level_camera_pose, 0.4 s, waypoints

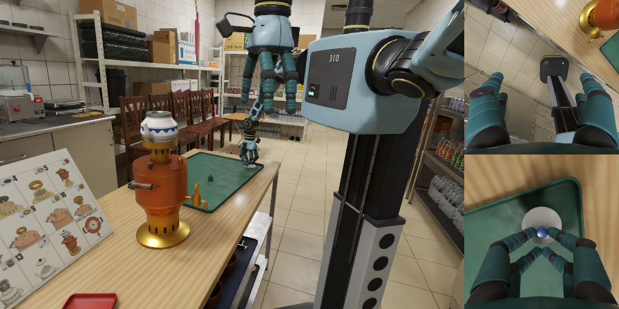R 111 473 1333, 0 100 0, 74 0 -67, 16, tips 19 -16 131, 19 17 131, -19 7 132, -19 -7 131. L 61 46 463, 0 100 0, -24 0 97, 112, tips 19 66 131, 19 -66 131, -19 -66 131, -19 66 131. Base. Camera 510, 1 31 95, 100 -5 0
R528618583500600500574500433016t500500500i500500500m500500500r500500500 L515511366500600500476500597112t500500500i500500500m500500500r500500500 B500500500

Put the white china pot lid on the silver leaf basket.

R528617583500600500574500433000t500513495i500480492m500482490r500517490
